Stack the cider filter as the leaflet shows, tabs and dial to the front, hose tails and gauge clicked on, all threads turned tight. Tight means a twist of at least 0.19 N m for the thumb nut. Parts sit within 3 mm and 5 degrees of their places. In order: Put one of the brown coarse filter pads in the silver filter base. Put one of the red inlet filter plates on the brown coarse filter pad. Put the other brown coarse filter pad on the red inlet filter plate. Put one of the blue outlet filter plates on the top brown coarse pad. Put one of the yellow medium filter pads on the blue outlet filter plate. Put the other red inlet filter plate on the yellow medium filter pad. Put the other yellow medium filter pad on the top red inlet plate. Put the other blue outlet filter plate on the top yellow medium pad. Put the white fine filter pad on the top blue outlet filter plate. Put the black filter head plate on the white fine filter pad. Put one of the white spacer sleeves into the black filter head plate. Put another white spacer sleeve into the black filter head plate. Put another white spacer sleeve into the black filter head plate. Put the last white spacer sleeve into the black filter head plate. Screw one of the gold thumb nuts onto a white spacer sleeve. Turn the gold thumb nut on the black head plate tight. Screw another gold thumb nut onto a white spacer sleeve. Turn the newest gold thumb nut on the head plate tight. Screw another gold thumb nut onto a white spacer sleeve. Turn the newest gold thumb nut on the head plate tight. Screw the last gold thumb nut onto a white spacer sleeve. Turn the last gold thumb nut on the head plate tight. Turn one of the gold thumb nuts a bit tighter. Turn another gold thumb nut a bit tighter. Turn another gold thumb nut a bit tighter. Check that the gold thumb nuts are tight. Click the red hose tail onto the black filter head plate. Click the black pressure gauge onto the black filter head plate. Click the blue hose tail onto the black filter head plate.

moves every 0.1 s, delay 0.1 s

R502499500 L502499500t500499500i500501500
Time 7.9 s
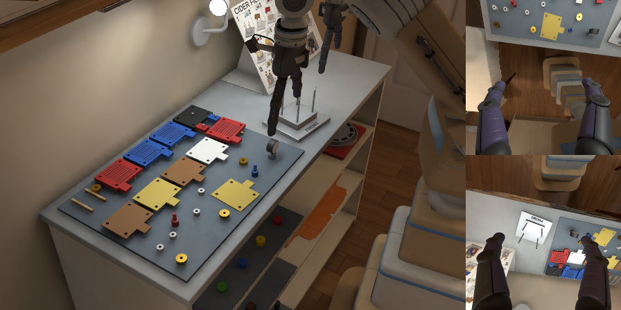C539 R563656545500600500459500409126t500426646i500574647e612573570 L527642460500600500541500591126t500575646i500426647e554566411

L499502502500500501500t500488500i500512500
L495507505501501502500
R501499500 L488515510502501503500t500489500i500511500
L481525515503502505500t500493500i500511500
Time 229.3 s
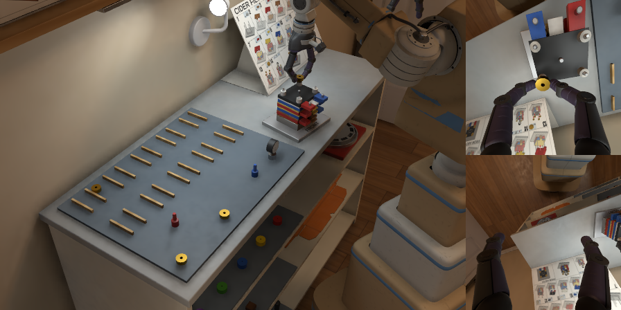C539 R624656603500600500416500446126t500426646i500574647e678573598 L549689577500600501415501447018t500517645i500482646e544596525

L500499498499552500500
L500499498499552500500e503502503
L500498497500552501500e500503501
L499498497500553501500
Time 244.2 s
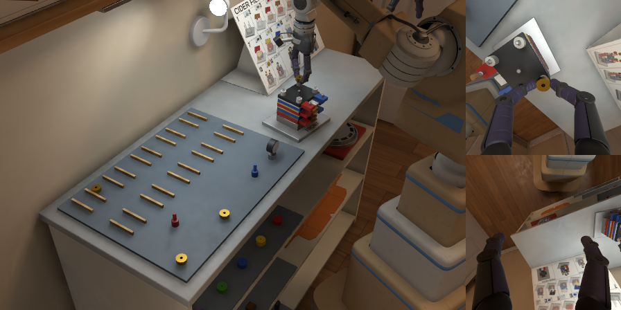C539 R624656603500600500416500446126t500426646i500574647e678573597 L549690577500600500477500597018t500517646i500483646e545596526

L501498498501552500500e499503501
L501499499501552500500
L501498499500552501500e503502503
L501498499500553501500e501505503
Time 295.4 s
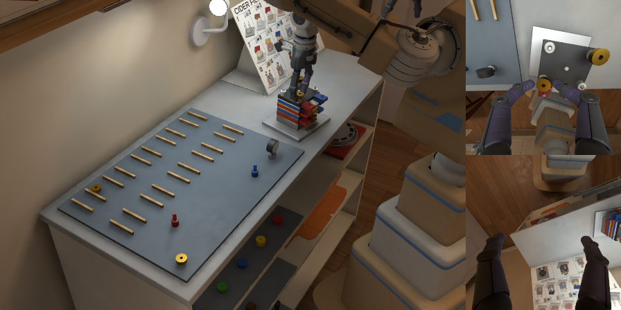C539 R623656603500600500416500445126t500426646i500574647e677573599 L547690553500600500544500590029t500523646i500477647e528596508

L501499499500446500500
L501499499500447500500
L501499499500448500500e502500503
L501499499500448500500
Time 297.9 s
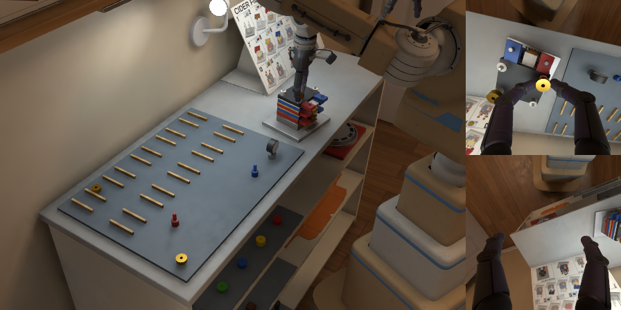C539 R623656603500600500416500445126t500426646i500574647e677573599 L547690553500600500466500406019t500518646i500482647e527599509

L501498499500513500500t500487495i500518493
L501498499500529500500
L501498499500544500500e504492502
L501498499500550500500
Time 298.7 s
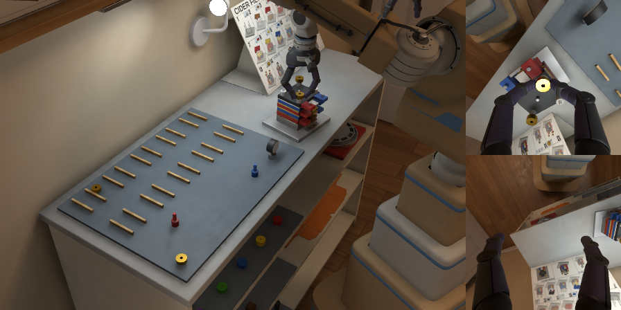C539 R623656603500600500416500445126t500426646i500574647e677573599 L547690553500600500401500488018t500517646i500483646e528595509

L501498499500552500500
L501498499500552500500
L501498499500552500500e501500502
L501498499500552500500
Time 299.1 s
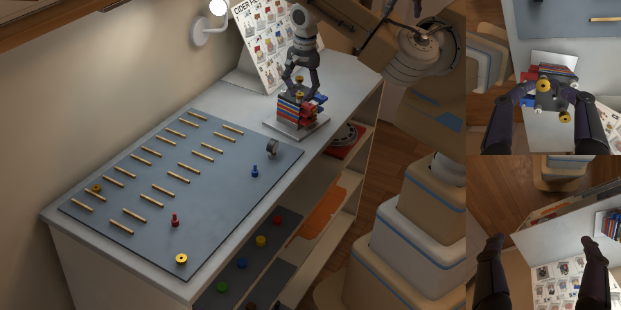C539 R623656603500600500416500445126t500426646i500574647e677573599 L547690553500600500421500562018t500517646i500483646e530592509

L501498499500551500500
L501498499500553501500e500502501
L501498499500552501500
L501498499500551500500
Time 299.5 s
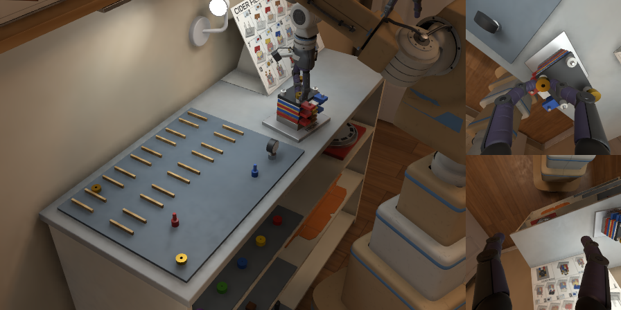C539 R623656603500600500416500445126t500426646i500574647e677573599 L547690553500600500488500599018t500517646i500483646e530592509

L501498499500552500500e500501501
L501498499500552500500
L501498499500553500500
L501498499500551500500e499503501
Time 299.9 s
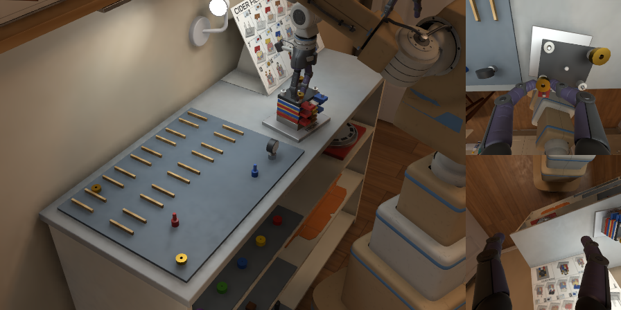C539 R623656603500600500416500445126t500426646i500574647e677573599 L547690553500600500562500579018t500517646i500483646e530592509

L501498499500551500500
L501498499500553500500
L501498499500553500500e500502501
L501497499500552500500
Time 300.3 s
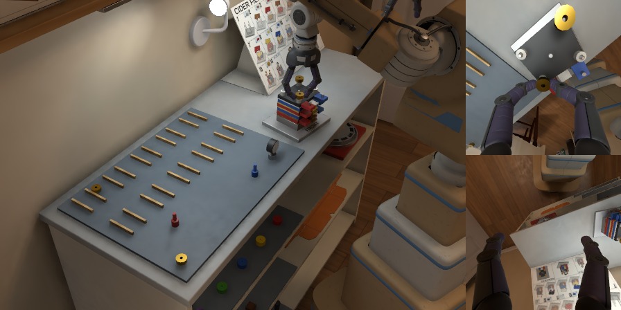C539 R623656603500600500416500445126t500426646i500574647e677573599 L547690553500600500599500513018t500517646i500483646e530591510

L500498499500548500500
L501498499500530500500
L501497499500511500500
hold
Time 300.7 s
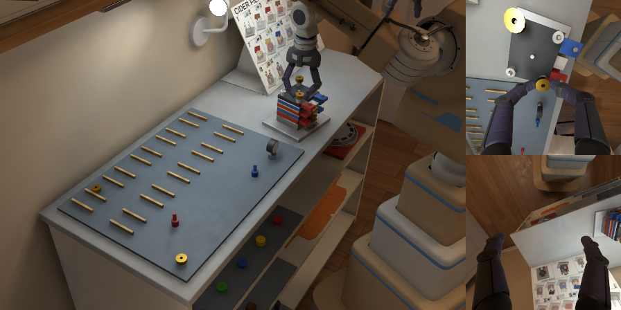C539 R623656603500600500416500445126t500426646i500574647e677573599 L547690553500600500590500457018t500517646i500483646e531591509

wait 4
L501497499
hold
hold
Lt500494498i500509497
Lt500501500i500501500
L501497499500498500500t500502500i500498500
L501498499500493500500t500504500i500496500
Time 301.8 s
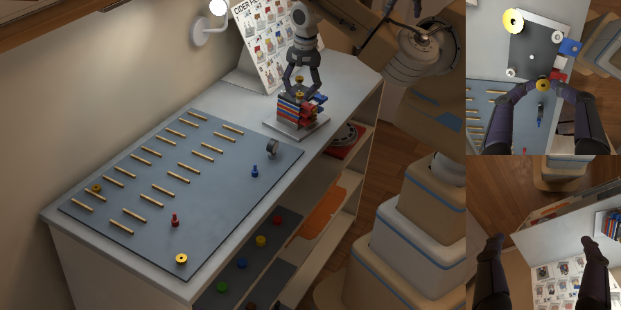C539 R623656603500600500416500445126t500426646i500574647e677573599 L547690553500600500591500458020t500518646i500482647e531591509

L501499500500475500500
L501499500500457500500i500497500
L501499499500449500500t500502500
L501499499500446500500
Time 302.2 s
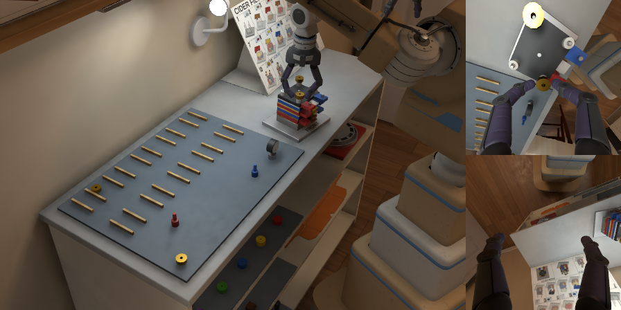C539 R623656603500600500416500445126t500426646i500574647e677573599 L547690553500600500600500492027t500522646i500478647e530592509

L501499499500447501500
L501499499500447501500e499505502
L502498499500447500500
L502498499500448500500
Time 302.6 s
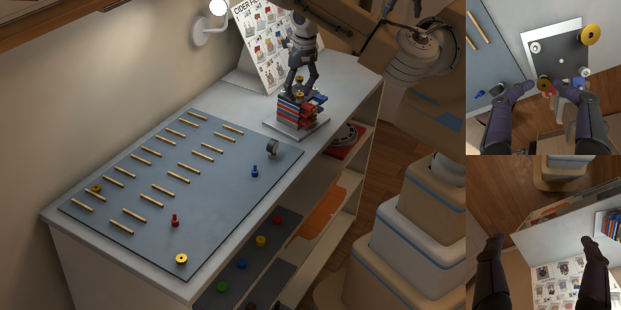C539 R623656603500600500416500445126t500426646i500574647e677573599 L547690553500600500575500567029t500523646i500477647e528595509

L501499499500447500500
L501499500500447500500
L501499499500447500500
L501499499500447501500e502498502
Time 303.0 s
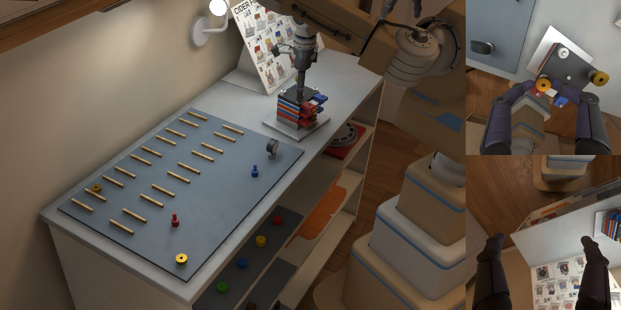C539 R623656603500600500416500445126t500426646i500574647e677573599 L547690553500600500495500600029t500523646i500477647e526600508

L501499499500448501500
L502498500500447500500e501501502
L501498499500446500500e501498501
L501499499500447500500
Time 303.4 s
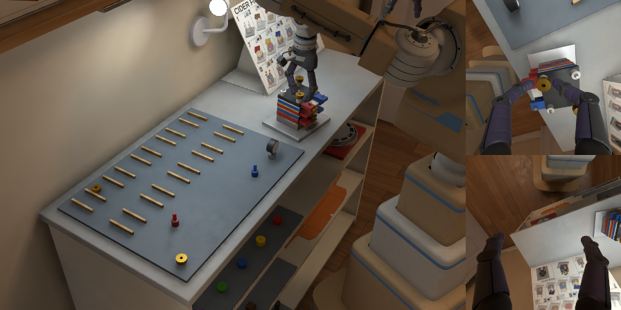C539 R623656603500600500416500445126t500426646i500574647e677573599 L547690553500600500425500567029t500523646i500477647e527598508

L501499499500447500500e500501501
L501499499500448500500
L501498500500447500500e502498502
L501498500500447500500
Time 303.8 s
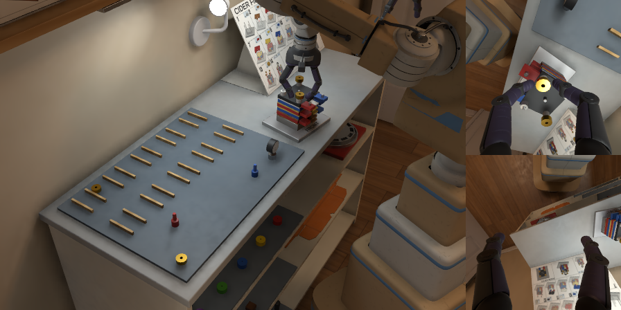C539 R623656603500600500416500445126t500426646i500574647e677573599 L547690553500600500400500494029t500523646i500477647e527599508

L501498499500446500500e500501501
L501499499500447500500e501498501
L501499499500446500500
L501498499500451500500
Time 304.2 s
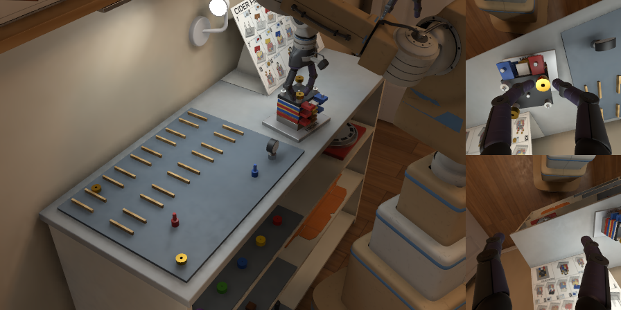C539 R623656603500600500416500445126t500426646i500574647e677573599 L547690553500600500428500430029t500523646i500477647e527598509

L501498499501470500500
L501499499500489500500
hold
Lt500495500i500506500
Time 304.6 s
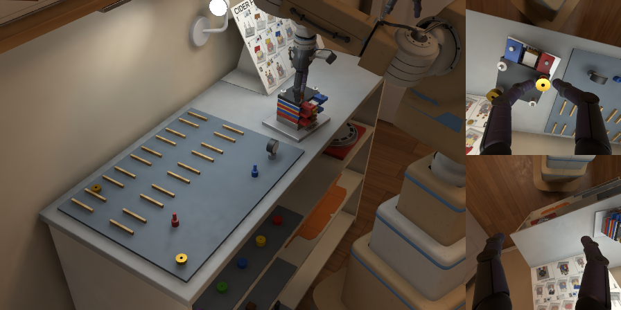C539 R623656603500600500416500445126t500426646i500574647e677573599 L547690553500600500468500405029t500523646i500477647e526600508

hold
Lt500495500
Lt500495500i500501500
Lt500497499i500506498
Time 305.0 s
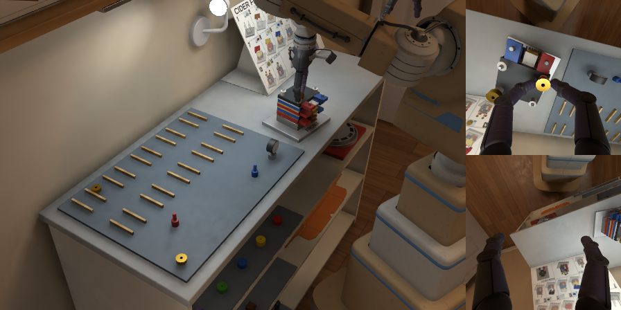C539 R623656603500600500416500445126t500426646i500574647e677573599 L547690553500600500468500405022t500519647i500480647e526600508

Lt500493497i500513495
Lt500489495i500520492
Lt500488495
hold
L501498499501505500500
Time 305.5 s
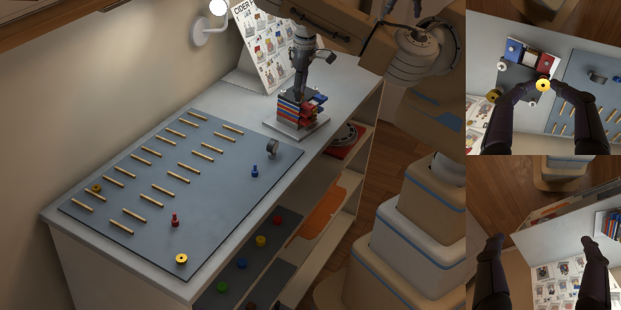C539 R623656603500600500416500445126t500426646i500574647e677573599 L547690553500600500468500405019t500518646i500482646e526600508

L501498499501514500500e502494500
L501498499500530500500
L502498499500544501500
L502498499500551501500
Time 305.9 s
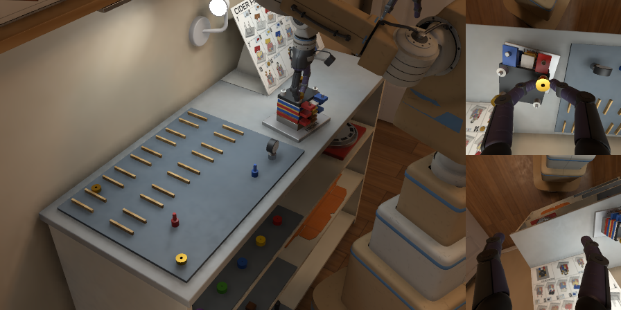C539 R623656603500600500416500445126t500426646i500574647e677573599 L547690553500600500439500421018t500517646i500482646e527598508

L501498499500552500500
L501498499499552500500e504494503
L501498499500552500500
L501498499500552500500
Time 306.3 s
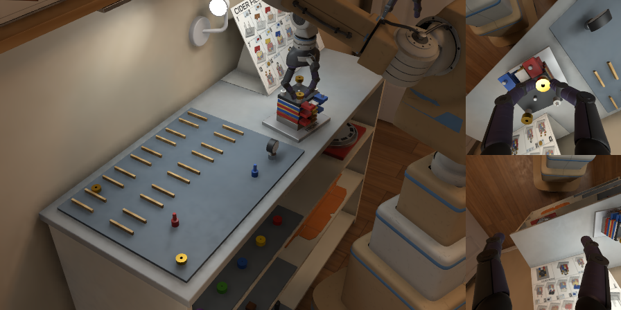C539 R623656603500600500416500445126t500426646i500574647e677573599 L547690553500600500403500477018t500517646i500482646e528596509

L501498499500551501500e505493503
L501498499500551501500
L501498499500552500500e506492503
L501498499500552500500e503496502
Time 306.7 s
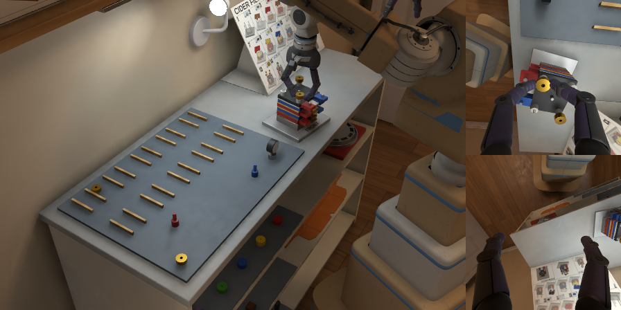C539 R623656603500600500416500445126t500426646i500574647e677573599 L547690553500600500415500552018t500517646i500483646e529593509

L502498499500553500500
L501498499500552500500
L501498499500553500500e500502501
L501498499500552500500
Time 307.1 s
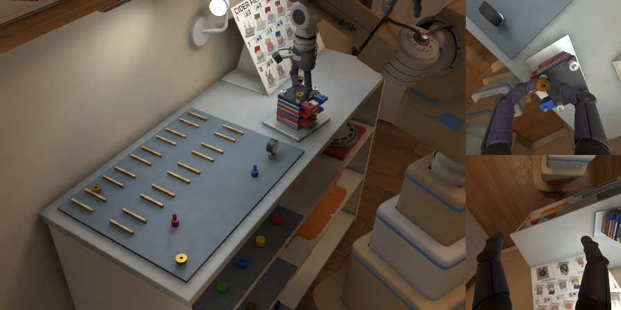C539 R623656603500600500416500445126t500426646i500574647e677573599 L547690553500600500477500597018t500518646i500483646e530591509

L501498499500551500500
L501498499500552500500e499503501
L501498499501553500500
L501498499501552500500
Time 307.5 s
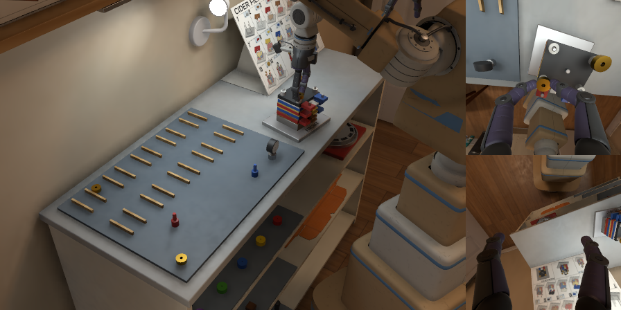C539 R623656603500600500416500445126t500426646i500574647e677573599 L547690553500600499552500586018t500518646i500483646e530592509

L501498499500551501500e500502502
L501498499500553501500
L501498499500553500500
L501498499500552500500
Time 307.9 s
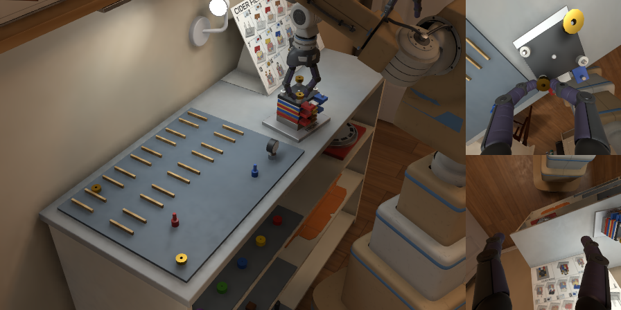C539 R623656603500600500416500445126t500426646i500574647e677573599 L547690553500600500597500524018t500518646i500483646e530592509

L501498500500548500500
L501498499500530500500
L501498499500511500500
hold
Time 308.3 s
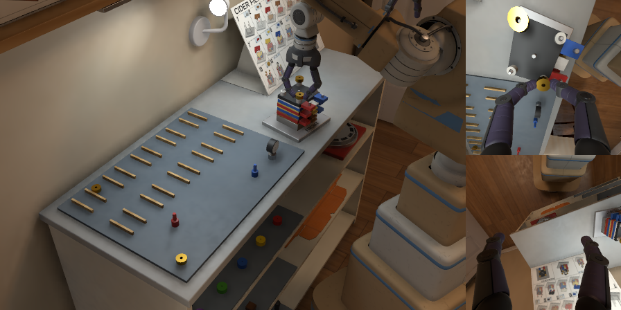C539 R623656603500600500416500445126t500426646i500574647e677573599 L547690553500600500592500461018t500518646i500483646e531590510

hold
Lt500491497i500513496
Lt500497499i500504499
Lt500501500i500499500
Lt500503500i500497500
Lt500505500i500495500
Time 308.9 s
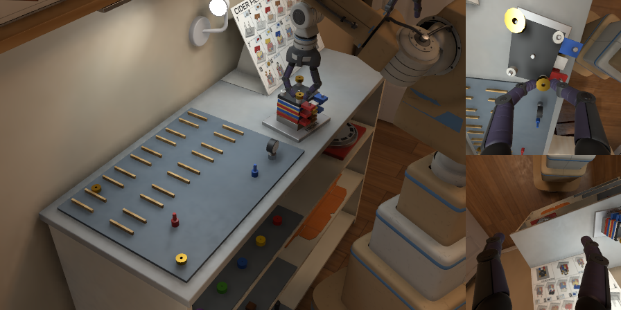C539 R623656603500600500416500445126t500426646i500574647e677573599 L547690553500600500591500459020t500519646i500482647e531589510

Lt500506500i500494500
Lt500504500
hold
hold
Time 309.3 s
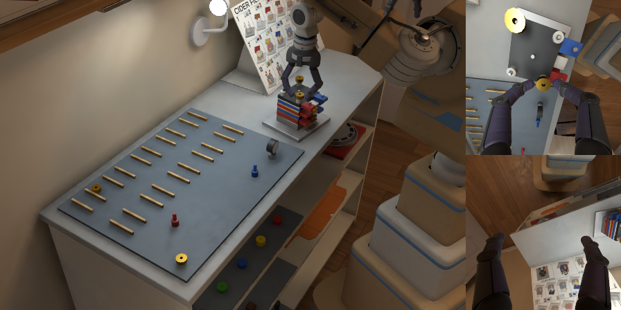C539 R623656603500600500416500445126t500426646i500574647e677573599 L547690553500600500591500459032t500525646i500476647e531589509

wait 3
L502499500
hold
L501499499
hold
L501499499
L501498499
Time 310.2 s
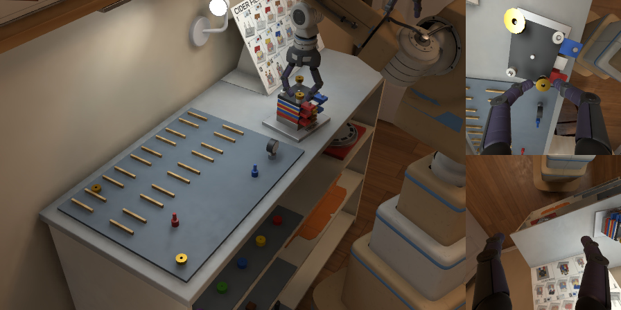C539 R623656603500600500416500445126t500426646i500574647e677573599 L547690553500600500591500459033t500525646i500475647e531590510

L501491499
L501485498500498500500t500501500
L498485495500486500500
L495488490500473500500
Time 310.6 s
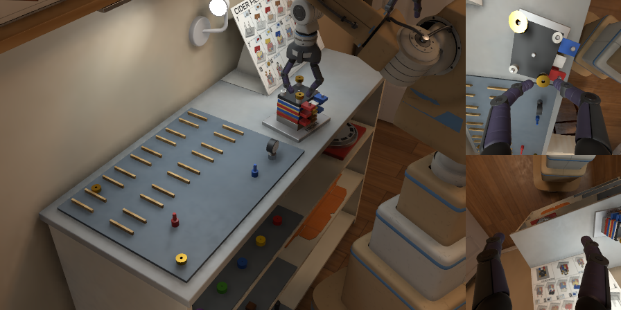C539 R623656603500600500416500445126t500426646i500574647e677573599 L547685552500600500595500467034t500526646i500475647e531587507

L492493486500463500500
L490497483500457500500
L488499481500454500500
L487500479500453500500e489506482
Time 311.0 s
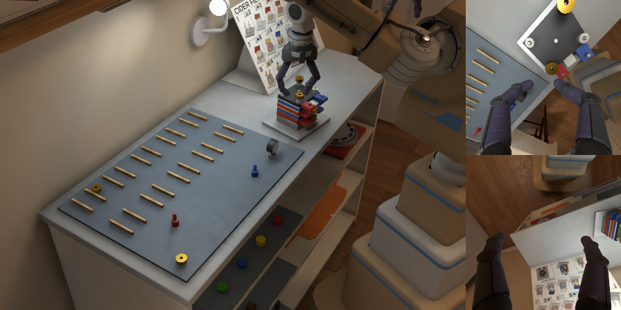C539 R623656603500600500416500445126t500426646i500574647e677573599 L543684547500600500598500519034t500526646i500475647e527588502

L486502478500452500500e490506481
L487504479500453500500e490508482
L489506483499454500500e491510487
L490506485499453500500e492510489
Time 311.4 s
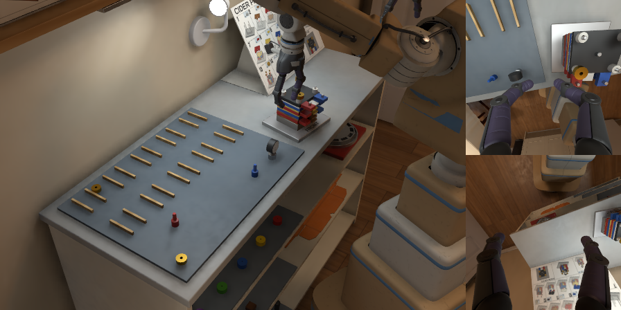C539 R623656603500600500416500445126t500426646i500574647e677573599 L537686538500600501562499579034t500526646i500475647e522591492

L488508485500454500500e493511488
L487510482500454500500
L485511480500453501500
L485511481500454501500
